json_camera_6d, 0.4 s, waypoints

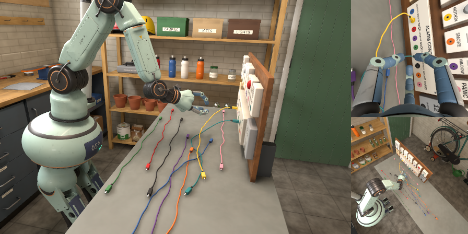R 125 -42 1029, 81 25 53, 58 -26 -77, 25, tips 0 -21 146, 18 11 147, -18 10 147. Base. Camera 477, 3 -93 -36
{"arm": {"position": [0.125, -0.042, 1.029], "rotation": [0.054, -0.935, 0.351, 0.582, -0.256, -0.772], "gripper": 0.025, "thumb": [0.000, -0.021, 0.146], "index": [0.018, 0.011, 0.147], "middle": [-0.018, 0.010, 0.147]}, "base": [0.000, 0.000, 0.000]}

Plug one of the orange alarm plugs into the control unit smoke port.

{"arm": {"position": [0.076, 0.018, 0.936], "rotation": [-0.126, -0.911, 0.393, 0.849, -0.304, -0.433], "gripper": 0.026, "thumb": [0.000, -0.021, 0.147], "index": [0.018, 0.010, 0.147], "middle": [-0.018, 0.010, 0.147]}, "base": [0.000, 0.000, 0.000]}
